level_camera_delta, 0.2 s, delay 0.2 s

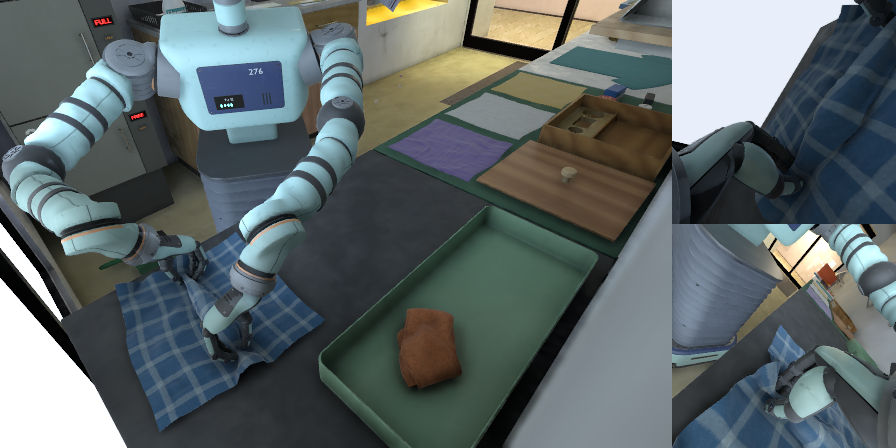R -277 517 471, 1 100 0, 77 -1 63, 11, tips 12 22 105, 18 46 106, 3 46 106. L -163 516 317, 7 99 -14, 78 3 62, 12, tips 12 -21 105, 18 -47 106, 3 -44 106. Base. Camera 1310, -1 65 76, 100 1 0

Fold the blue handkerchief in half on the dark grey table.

R500503500500500500489t501511500i500492498m500493499 L501504500500500500488t500490500i500509498m500506500 B500500500
